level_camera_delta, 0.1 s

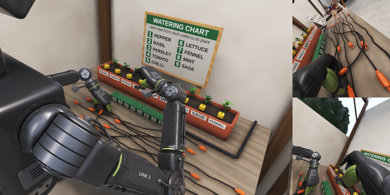R -13 410 739, -54 64 55, -25 -74 62, 23, tips 15 20 125, 15 73 126, 6 44 74, -10 40 66, -21 39 59. L -176 665 818, -1 100 0, -92 -1 39, 15, tips 16 -19 107, 19 -56 108, 6 -44 74, -10 -40 66, -22 -39 60. Base. Camera 664, 4 56 83, 100 -8 0

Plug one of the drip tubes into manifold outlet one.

R500500500t500500500i500500500m500500500r500500500l500500499 L500500500500500500498t500499500i500504500m500500500r500500500l500500500 B500500500
